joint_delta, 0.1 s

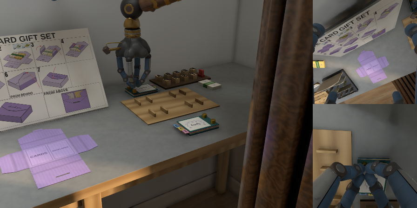R joints 20 86 -109 70 -88 71 -89, 799 -88 55, 0 0 -100, 75 -66 0, 6, tips 0 -13 179, 14 0 179, 0 13 180, -14 0 179. L joints -41 102 82 84 -98 -97 64, 774 241 405, 4 -2 -100, 32 -95 3, 195, tips 0 110 179, 110 0 179, 0 -110 179, -110 0 179. Torso joints 366. Camera -255 396 470, 80 -44 -40, -48 -87 0

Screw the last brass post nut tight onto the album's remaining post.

R499494500496496498263494t500506500i494500500m500493500r506500500
